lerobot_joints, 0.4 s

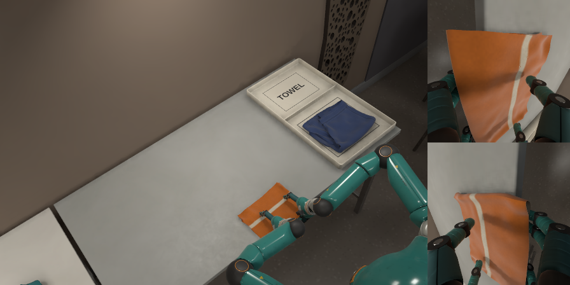R joints 113 52 -97 116 46 -73 -79, 563 -86 809, 60 -1 -80, -80 -3 -60, 84, tips 0 -51 145, 12 50 147, -12 50 146. L joints 107 47 -90 111 -135 74 101, 566 42 799, 59 -4 -80, 81 3 59, 95, tips 0 57 146, 12 -55 147, -12 -56 147. Torso joints 387. Base. Camera -21 645 2367, 54 -34 -77, -61 -79 -7
{"right_j1.pos": 112.9, "right_j2.pos": 52.3, "right_j3.pos": -96.6, "right_j4.pos": 115.8, "right_j5.pos": 46.1, "right_j6.pos": -72.7, "right_j7.pos": -79.3, "right_grip.pos": 67, "right_thumb_x.pos": 0.0, "right_thumb_y.pos": -51.3, "right_thumb_z.pos": 145.5, "right_index_x.pos": 11.5, "right_index_y.pos": 49.8, "right_index_z.pos": 146.7, "right_middle_x.pos": -11.5, "right_middle_y.pos": 49.8, "right_middle_z.pos": 146.5, "left_j1.pos": 107.3, "left_j2.pos": 46.7, "left_j3.pos": -89.6, "left_j4.pos": 111.0, "left_j5.pos": -135.2, "left_j6.pos": 73.9, "left_j7.pos": 100.9, "left_grip.pos": 75, "left_thumb_x.pos": 0.0, "left_thumb_y.pos": 57.0, "left_thumb_z.pos": 145.6, "left_index_x.pos": 11.5, "left_index_y.pos": -55.0, "left_index_z.pos": 146.9, "left_middle_x.pos": -11.5, "left_middle_y.pos": -55.6, "left_middle_z.pos": 146.9, "t1.pos": 386.7, "forward.pos": 0.0, "left.pos": 0.0, "turn_left.pos": 0.0}

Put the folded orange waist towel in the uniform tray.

{"right_j1.pos": 113.5, "right_j2.pos": 52.7, "right_j3.pos": -96.3, "right_j4.pos": 116.5, "right_j5.pos": 47.0, "right_j6.pos": -73.1, "right_j7.pos": -79.5, "right_grip.pos": 62, "right_thumb_x.pos": 0.0, "right_thumb_y.pos": -46.3, "right_thumb_z.pos": 145.5, "right_index_x.pos": 11.5, "right_index_y.pos": 46.8, "right_index_z.pos": 146.7, "right_middle_x.pos": -11.5, "right_middle_y.pos": 46.8, "right_middle_z.pos": 146.5, "left_j1.pos": 108.9, "left_j2.pos": 47.2, "left_j3.pos": -90.1, "left_j4.pos": 112.1, "left_j5.pos": -133.9, "left_j6.pos": 74.1, "left_j7.pos": 101.4, "left_grip.pos": 70, "left_thumb_x.pos": 0.0, "left_thumb_y.pos": 54.5, "left_thumb_z.pos": 145.6, "left_index_x.pos": 11.5, "left_index_y.pos": -55.0, "left_index_z.pos": 145.9, "left_middle_x.pos": -11.5, "left_middle_y.pos": -55.6, "left_middle_z.pos": 145.9, "t1.pos": 387.9, "forward.pos": 0.1, "left.pos": 0.0, "turn_left.pos": 0.0}
